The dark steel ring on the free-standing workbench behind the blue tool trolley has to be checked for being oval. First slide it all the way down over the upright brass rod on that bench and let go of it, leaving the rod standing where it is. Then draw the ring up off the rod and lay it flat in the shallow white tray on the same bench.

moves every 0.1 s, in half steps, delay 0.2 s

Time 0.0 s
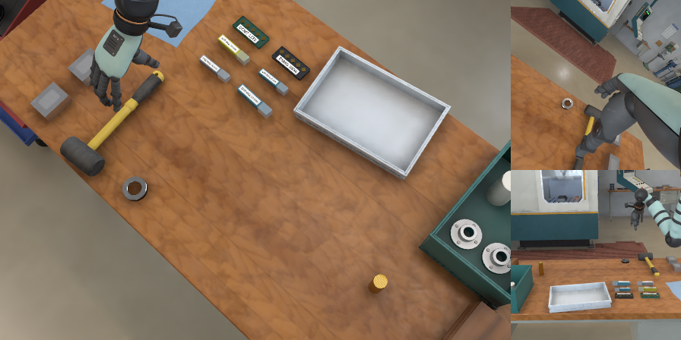C571 R417751383500600500432500427096t515488623i526605624m505606625r484606622l460602603e431752463

hold
Rm500498500
Rm500481499r501490501l500498501
Rm500456485r504458494l505476507
Rm500445462r505437467l511447495
Ri500499500m500459456r503449447l512440467
Rm500483469r501478457l507462454
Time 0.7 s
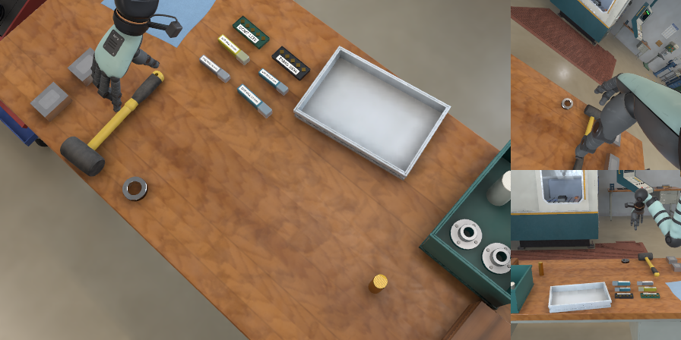C571 R417751383500600500432500427080t515488623i526605624m505561609r488562613l466574610e431752463

Rr500496479l501490466
Ri500501500m500499494r500499493l499502485
Rm500500496r500501495l500501494
Rm500500497r500501497 B505501500
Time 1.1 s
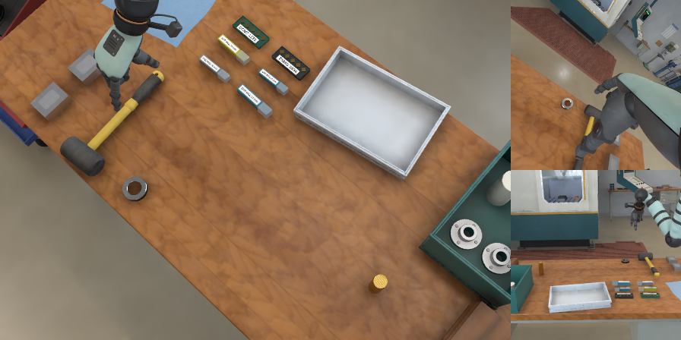C571 R417751383500600500432500427071t515488623i526605624m505544577r489539569l473538563e431752463

B517505500
Rl500500499 B532510500
B544513500
B548514499
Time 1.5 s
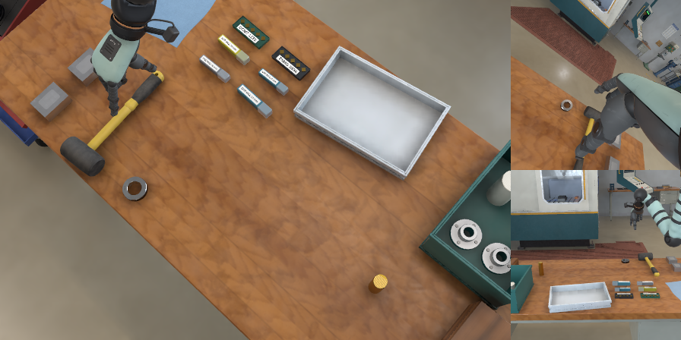C571 R414752377500600500432500427072t515488623i526605625m505544575r489540566l473537560e428752456

B544513499
B534510500
B518505500
hold
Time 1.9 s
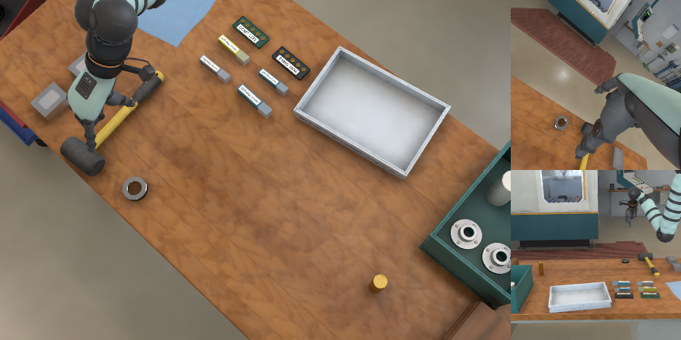C571 R405751359500600500432500427072t515488623i526605625m505544575r489540566l473538560e419752439

hold
hold
hold
hold
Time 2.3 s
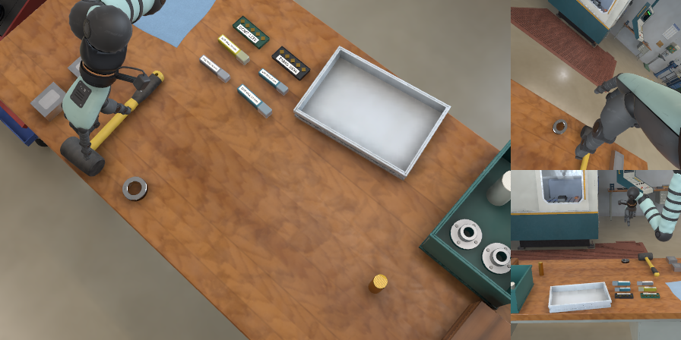C571 R405751358500600500432500427072t515488623i526605625m505544575r489540566l473538560e419752438

R504502498499500497500
R520510492498498489500t500503501i500496501
R541518484496498481500t500507501i499493501
R557524478494498472500t500510501i499491501
R564528472493500467500t500506500
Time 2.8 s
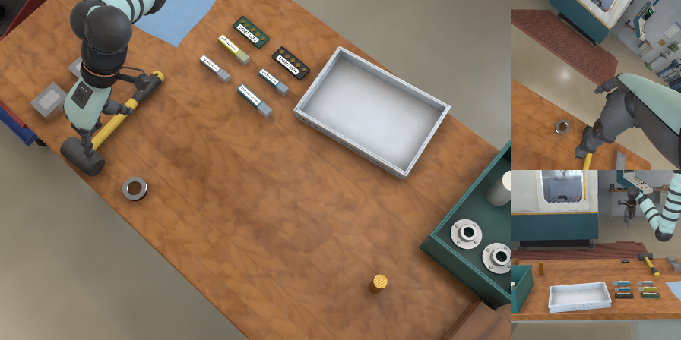C571 R408753357506600499433503426069t515489623i526602625m505544575r489540566l473538560e420753439

R562530474491502466500t500505500i500496500
R561528473490504467500t500502500i500499500
R558530473490506467500t500511501i499491501m500500498r500500499l500500499
R551530473488510468500t500502500i500499500m500500499r500500499l500499500
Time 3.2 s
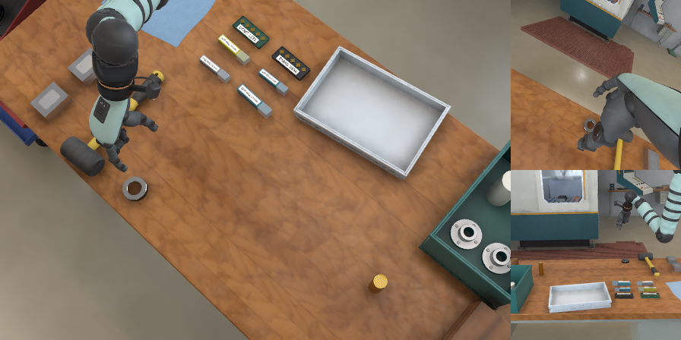C571 R422759351530595493434515426055t515498624i525594626m505544575r489540566l473538560e422754443

R542532475488514471500t500504500i500498500l500499500
R536536478488518471500t500497499i500502499m500500501r500500501l500500501
R526540479488522475500r500500501l500501500
R513546484490526479500t500497500
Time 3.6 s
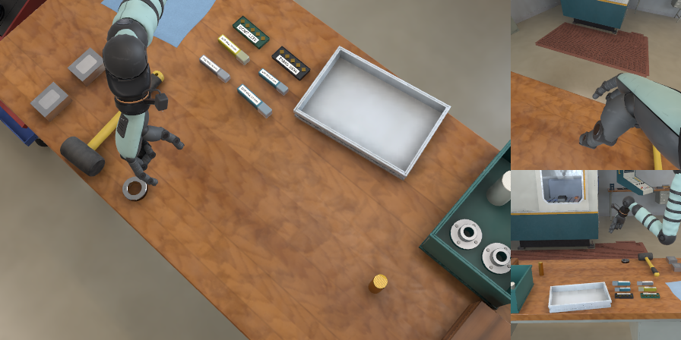C571 R434765344550585483433525430049t515504625i524591626m505544573r489540565l473537559e424755448

R497544491490526486500i500501500
R489542498491524492500
R483544503493526496500
R470552509494530498500
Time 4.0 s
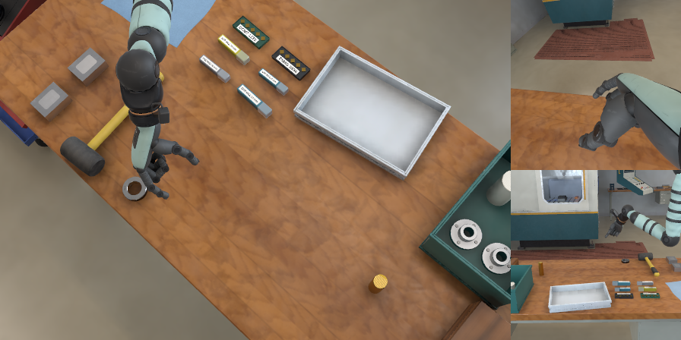C571 R436774341557575467425530441052t515501624i525592626m505544574r489540566l473538559e425755455

R462558518494532501500
R453558529496534507500
R447554537497534512500
R444552545499532516500
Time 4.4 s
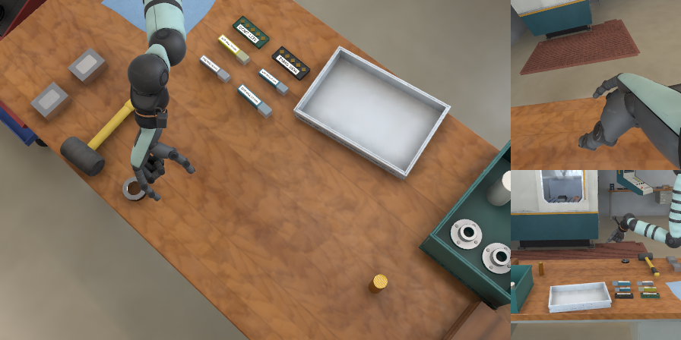C571 R429786343548573451414528458052t515501624i525592626m505544574r489540566l473538559e425756461

R441546550501530517500
R444538549502528518500
R449530548502524518500
R461520541502518516500
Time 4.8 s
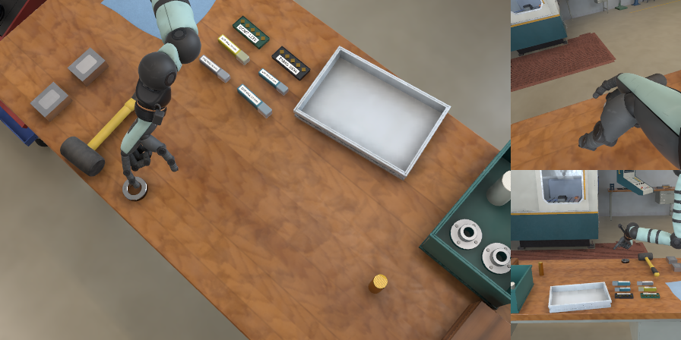C571 R416796353526577442404517479052t515501624i525592626m505544574r489540566l473538559e423756466

R470514531502514511500
R487506513
R496502502501502503500
hold
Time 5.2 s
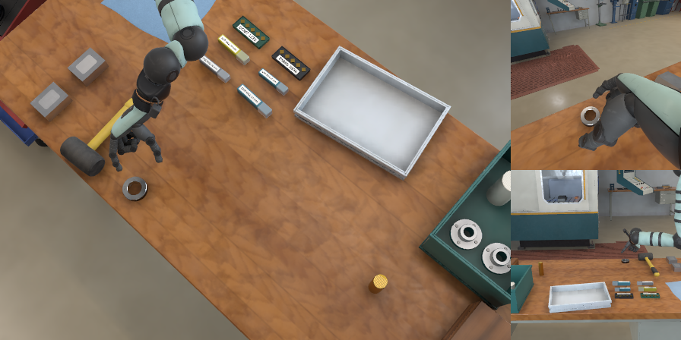C571 R407800361511580441401508492052t515501624i525592626m505544574r489540566l473538559e422756468

hold
R488516485
R475534472
R467550466
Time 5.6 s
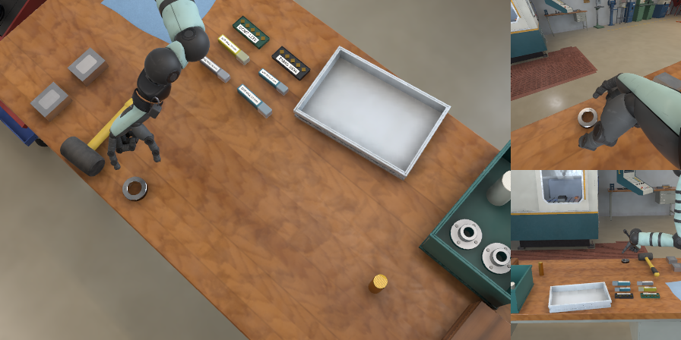C571 R407801361510580441401507492052t515501624i525592626m505544574r489540566l473538559e423756467

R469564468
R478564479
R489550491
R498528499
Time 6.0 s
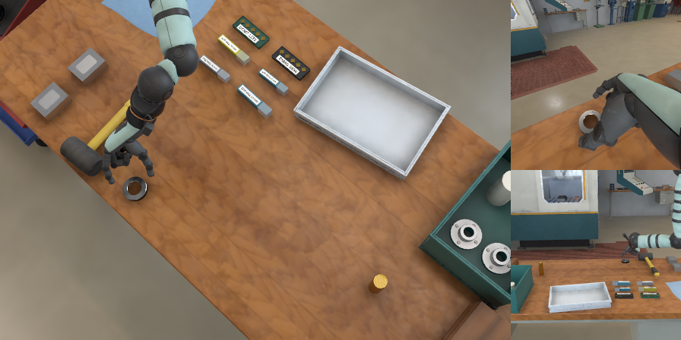C571 R400813354510580441401507492052t515501624i525592626m505544574r489540566l473538559e424756463

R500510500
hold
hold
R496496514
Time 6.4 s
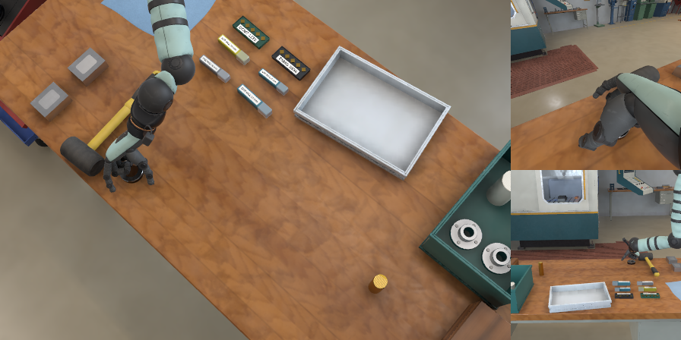C571 R400818353511580441401507492052t515501624i525592626m505544574r489540566l473538559e424756462

R492494531
R489494546
R488494547
R490502541
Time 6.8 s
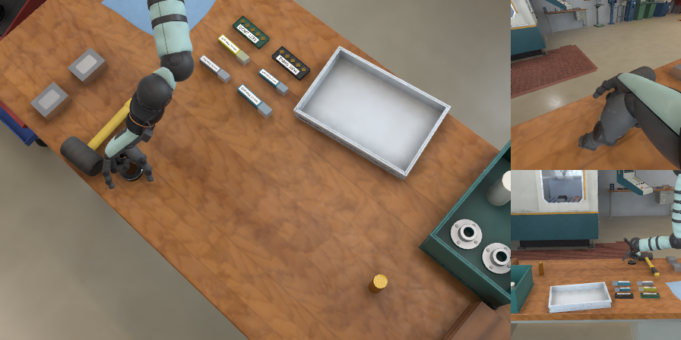C571 R398817358511580441401507492052t515501624i525592626m505544574r489540566l473538559e423756468

R493510529
R498508513
R499502504
hold
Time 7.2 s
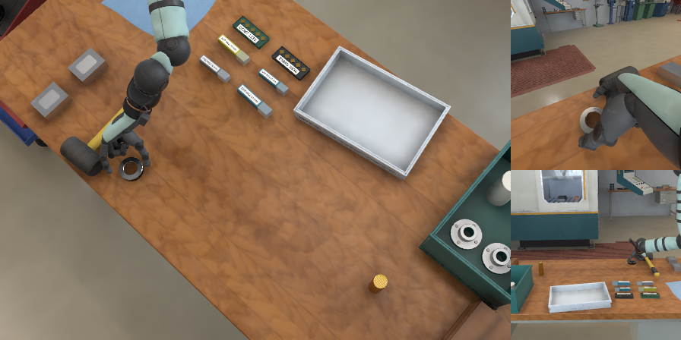C571 R397818365510580441401507492052t515501624i525592626m505544574r489540566l473538559e422755475

hold
R500514500t500502500i500498500
R500524500t500505500i500495500
R500524500t500508500i499492500
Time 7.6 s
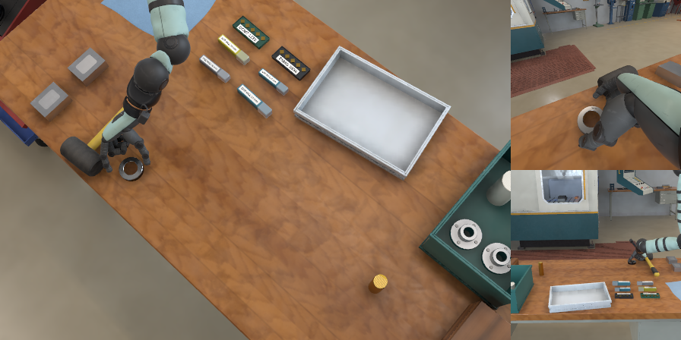C571 R397819366511580441401507492052t515501624i525592626m505544574r489540566l473538559e422755474

R500520500t500510500i499490500
R499512502t500511500i499489500
Rt500503500i500497500r500500499
R500502500t500513499i499488498m500500498r500500498l500500498
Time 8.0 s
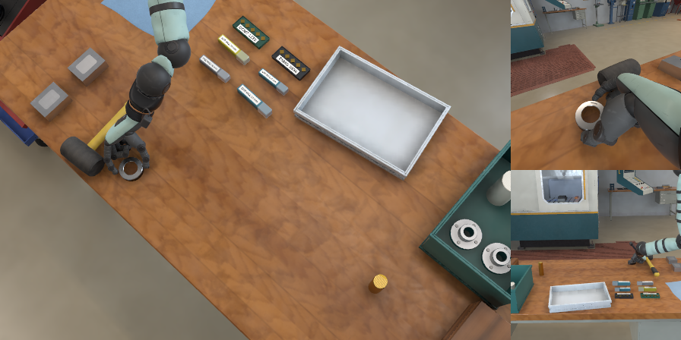C571 R397824366511580441401507492037t515510624i524581626m505544574r489540566l473538559e423755474

Rt501525496i498477495m500500497r500500497
Rt502533493i498470492m500500497r500500497l500500497
Rm500500497r500500497
Rt503534492i497467491m500500497r500500497l500500498
R500498500m500500497r500500497l500500498
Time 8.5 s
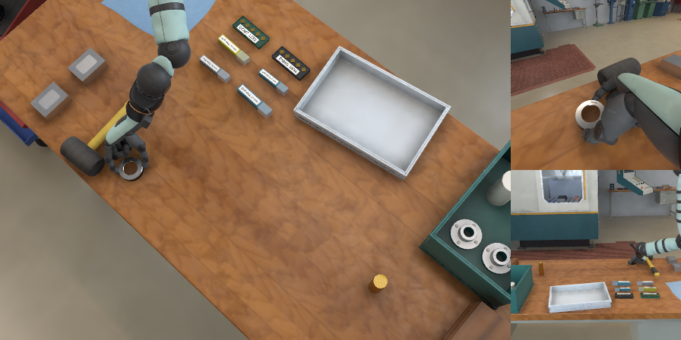C571 R397824365511580441401507492034t514513624i523579625m505544571r489540563l473538556e423755474

R507480497m500500497r500500497l500500498
R517458492m500500497r500501497l500501498
R528434483t507531493i497469492m500500497r500501497l500501498
R537416476500498500500t508529494i498471493m500500497l500501498
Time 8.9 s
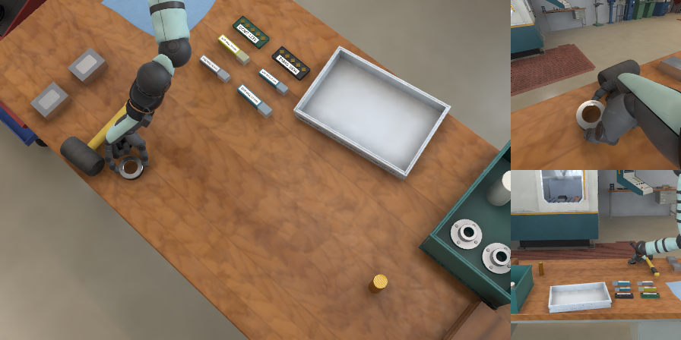C571 R398819365511580441401507492033t511514624i523579625m505544567r489540559l473538554e422755474

R546412473500492500500t508526495i498473494m500500497r500501498l500501498
R554416468500488500500t507525495i498475494m500501498
R562424464500484500500r500502499l500501499
R571432458498480499500
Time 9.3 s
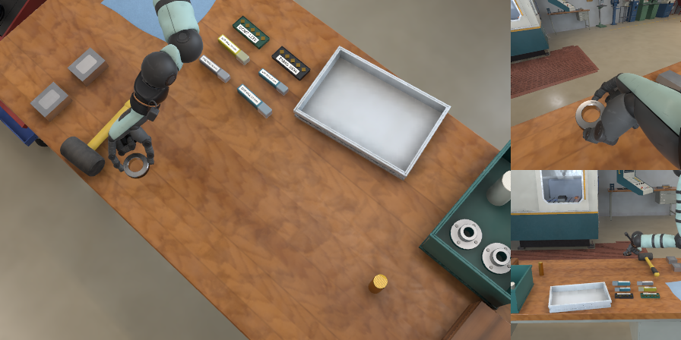C571 R408801360513580442401507487034t514513624i523580626m505544563r488542556l472540552e422756468

R574444456500478500500t504526495i498473494
R578452453500478500500t504528494i498472493
R583462449500476500500
R585474450500476500500
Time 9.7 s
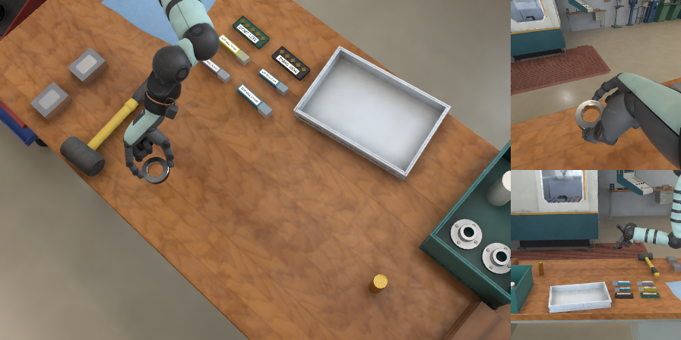C571 R425789350522580444404507472034t514513624i523579625m505545563r488543556l472540551e426756458

R587484452500474500500
R588490450498472499500
R588496450498472499500
R589498448500472500500
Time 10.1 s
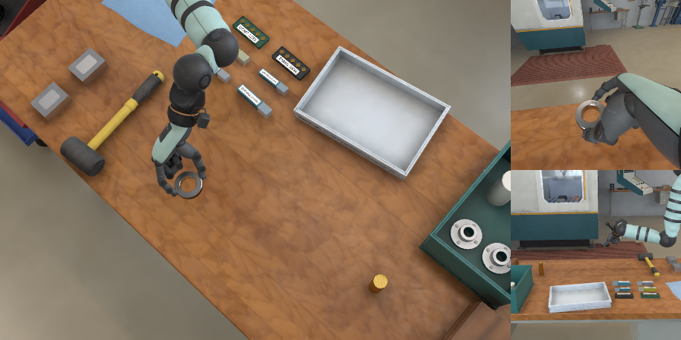C571 R444785339533580450412507454034t514513624i523580625m505545563r488543556l472540551e432754449

R590498447501470498500
R587498447499470497500t506527495i498473494
R586498449498472499500
R589498448500472500500
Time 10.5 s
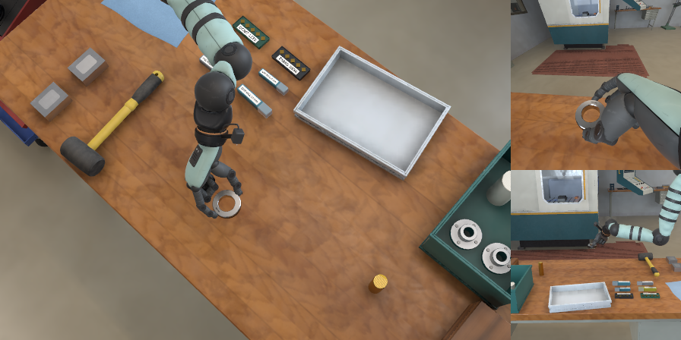C571 R464785328543580458424507436034t514513624i523580625m505545563r488543556l472540551e437752441

R590498447500472500500
R587498447498474499500
R589498448499474497500t504528494i498472493
R590498447499476497500
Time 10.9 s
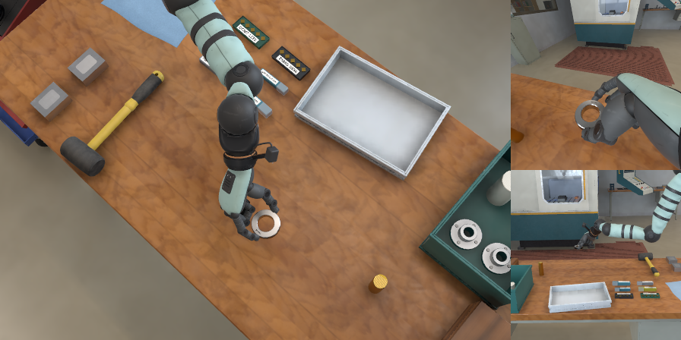C571 R484785317550580468439507421034t516513624i523580626m505545563r488543556l472540551e443748430

R590498447498478499500
R589498448500478500500
R588496450501482498500
R582496451499484497500
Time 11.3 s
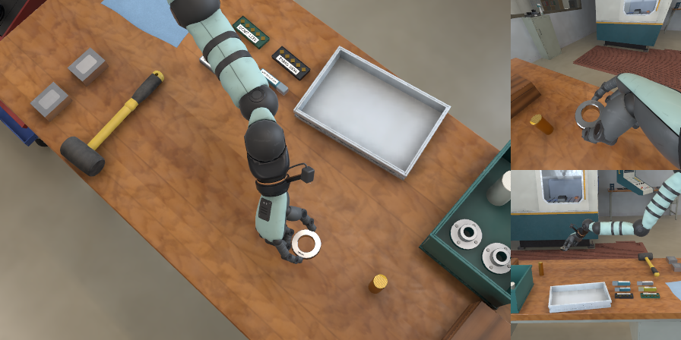C571 R504785306555580477453507412034t515513624i523580625m505545563r488543556l472540551e451739416

R570498459498488499500
R549498470500494500500
R527498484
R508500495500498500500
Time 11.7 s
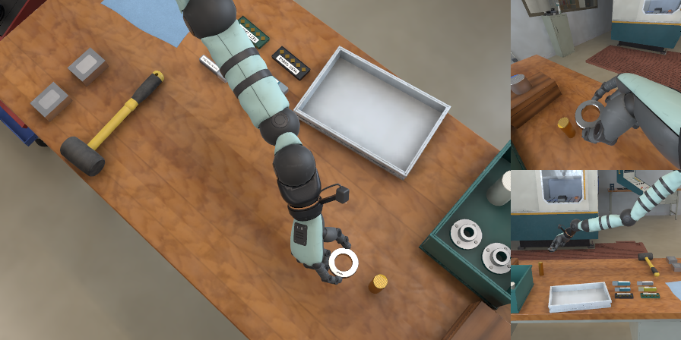C571 R520785297557580482462507408034t515513624i523580625m505545563r488543556l472540551e461725403

hold
hold
R499496497
hold
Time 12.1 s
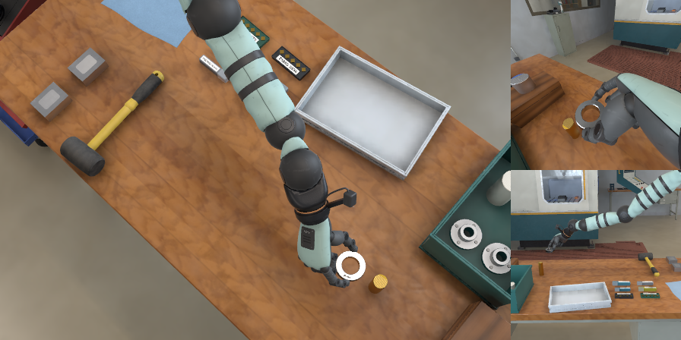C571 R521785296557580483462507408034t515513624i523580625m505545563r488543556l472540551e461723402

hold
Re498516503
hold
Re497526505
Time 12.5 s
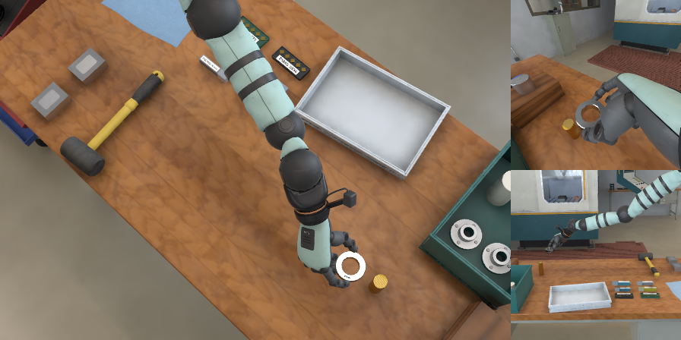C571 R520785296557580483462507408034t515513624i523580625m505545563r488543556l472540551e461724402

Re497530505
Re498534506
Re498532506
R501496498e498534503
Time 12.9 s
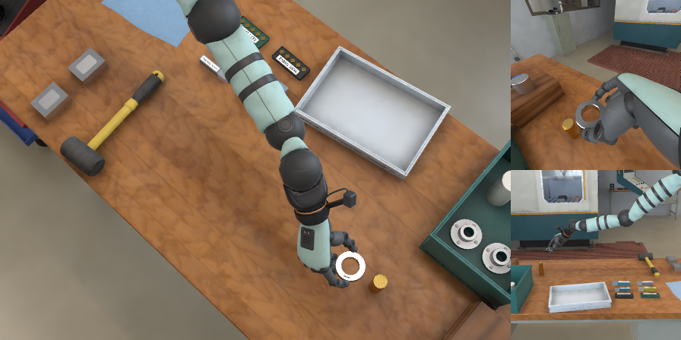C571 R520785296557580483462507408034t515513624i523580625m505545563r488543556l472540551e461730403

Re498536503
Re499538504
R500498500e501540503
Re501540503
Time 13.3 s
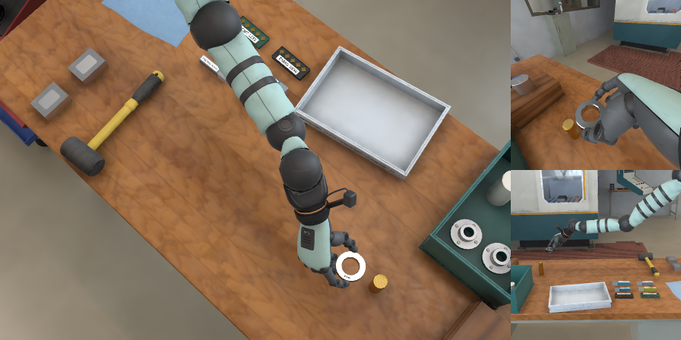C571 R520785296557580483462507408034t515513624i523580625m505545563r488543556l472540551e460738404

Re502540501
Re503540499
Re504538498
Re504536498
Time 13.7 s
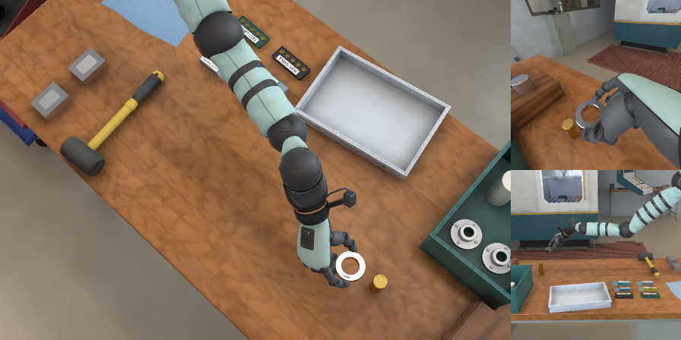C571 R520785296557580483462507408034t515513624i523580625m505545563r488543556l472540551e461747404

Re504534498
Re505534496
Re505534496
Re506532494
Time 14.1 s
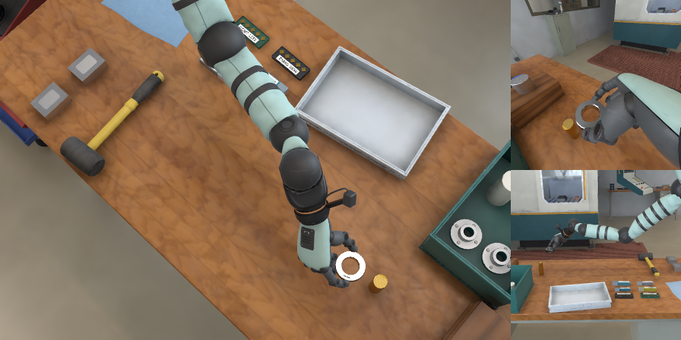C571 R520785296557580483462507408034t515513624i523580625m505545563r488543556l472540551e462755403

Re506530494
Re506530494
Re509530494
Re510530492
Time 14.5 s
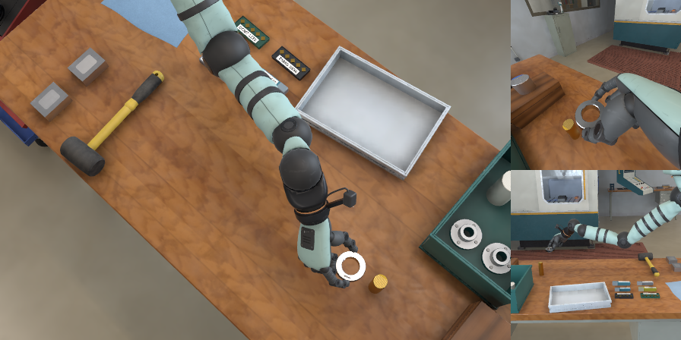C571 R520784296557580483462507408034t515513624i523580625m505545563r488543556l472540551e463762402

Re510528492
Re510526492
Re510524492
Re510522492
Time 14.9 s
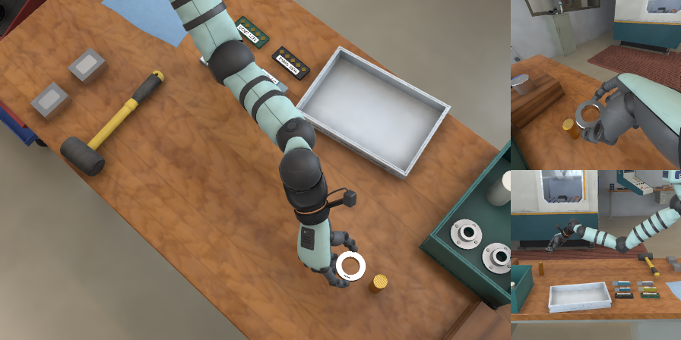C571 R520785296557580483462507408034t515513624i523580625m505545563r488543556l472540551e465768401

R500500500e509518494
Re508514495
Re508510495
Re505508496
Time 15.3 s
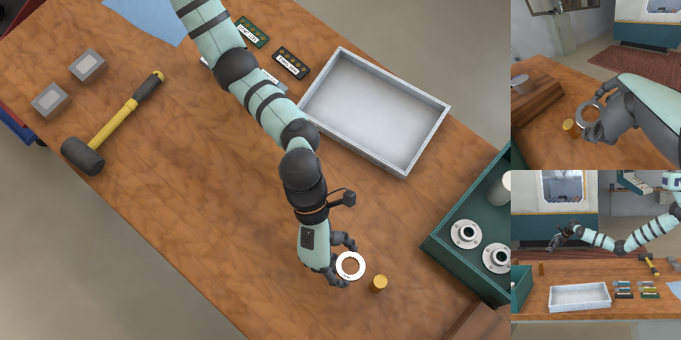C571 R520784296558580483462507408034t515513624i523580625m505545563r488543556l472540551e467772399

Re504506498
R501500498
Re503504499
hold
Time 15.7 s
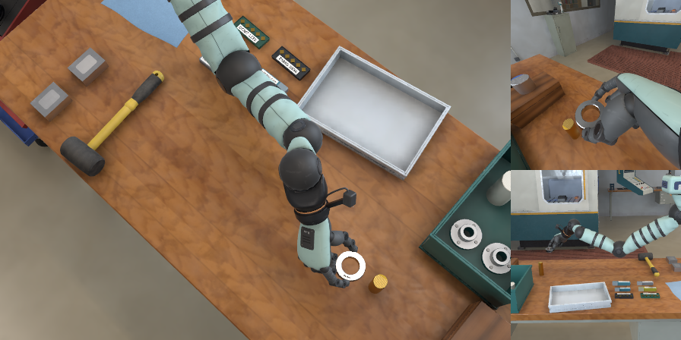C571 R520785296557580483462507408034t515513624i523580625m505545563r488543556l472540551e468774398

hold
hold
hold
hold
R500506500e500508500
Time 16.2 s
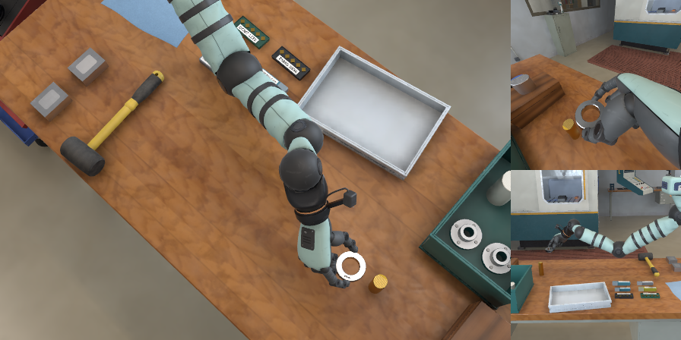C571 R521785296557580483462507408034t515513624i523580625m505545563r488543556l472540551e468774398

R500520500e500522500
R500534500e500536500
R500540500e500542500
R498536499e500540500
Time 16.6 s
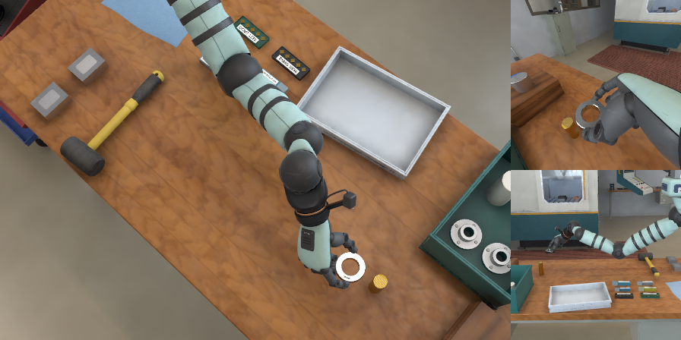C571 R521789296557580483462507408034t515513624i523580625m505545563r488543556l472540551e468779398

R500524500e500528500
hold
hold
hold
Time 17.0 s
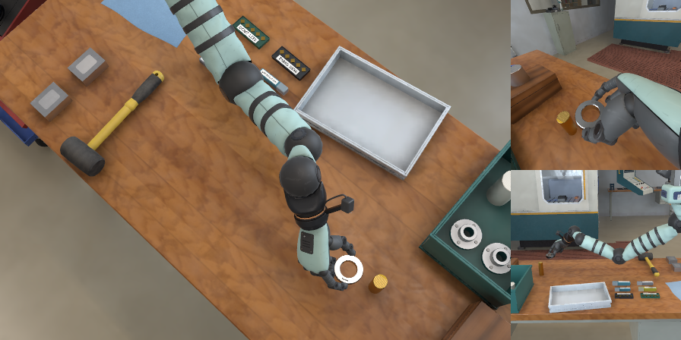C571 R520795296557580483462507408034t515513624i523580625m505545563r488543556l472540551e468784398

hold
hold
R516500494
R533500490
R548500486
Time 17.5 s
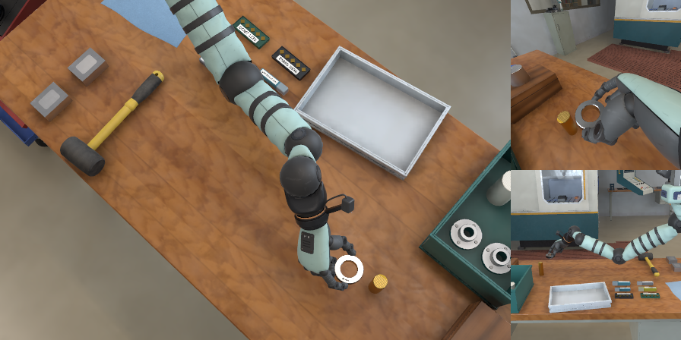C571 R521795296557580483462507408034t515513624i523580625m505545563r488543556l472540551e469784398

R554502483
R551506483
R545510486
R529516493
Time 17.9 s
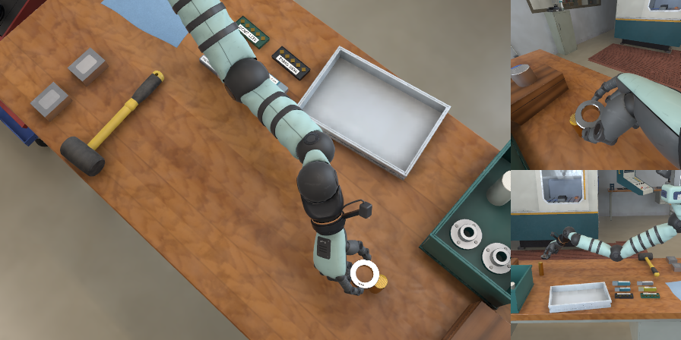C571 R531796293557580483462507408034t515513624i523580625m505545563r488543556l472540551e474776396

R515516495
R506512499
hold
hold
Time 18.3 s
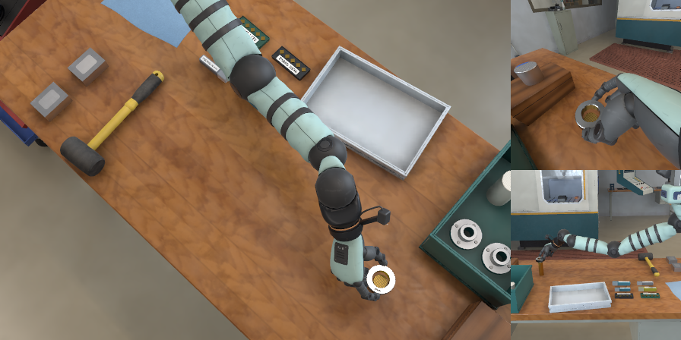C571 R537799291557580483462507408034t515513624i523580625m505545563r488543556l472540551e475773395

hold
R498500499
R498504499
R498508499
R500510500
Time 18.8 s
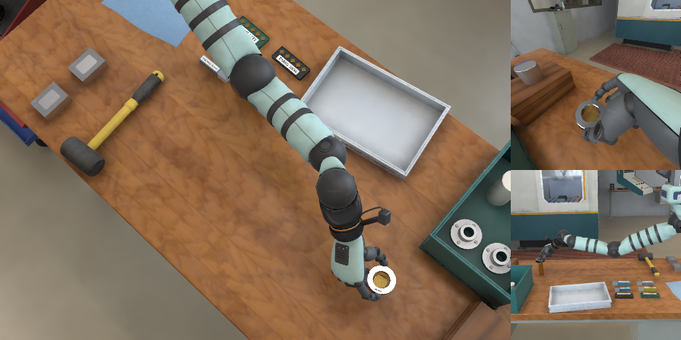C571 R537799291557580483462507408034t515513624i523580625m505545563r488543556l472540551e475773395

R500510500
R500510500
R500510500
R500510500
